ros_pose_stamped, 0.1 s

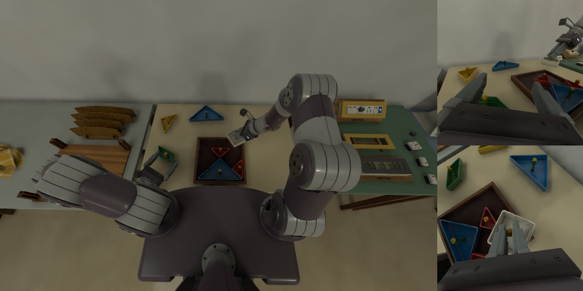R 457 -82 136, 25 52 -82, 91 -42 0, 15. L 315 255 126, 87 -48 -7, -49 -87 -10, 94. Base. Camera 7 3 837, 48 1 -88, 2 -100 0
right_pose: {position: {x: 0.4572, y: -0.0817, z: 0.1362}, orientation: {x: -0.803, y: -0.513, z: -0.257, w: 0.162}}
right_gripper: {position: 0.0149}
left_pose: {position: {x: 0.3146, y: 0.2546, z: 0.1256}, orientation: {x: 0.698, y: -0.217, z: 0.667, w: 0.139}}
left_gripper: {position: 0.0940}
base: {forward: 0.0000, left: 0.0000, turn_left: 0.000}

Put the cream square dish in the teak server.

right_pose: {position: {x: 0.4158, y: -0.0691, z: 0.1354}, orientation: {x: -0.773, y: -0.557, z: -0.247, w: 0.177}}
right_gripper: {position: 0.0004}
left_pose: {position: {x: 0.3145, y: 0.2544, z: 0.1257}, orientation: {x: 0.698, y: -0.218, z: 0.668, w: 0.138}}
base: {forward: 0.0001, left: 0.0001, turn_left: 0.000}
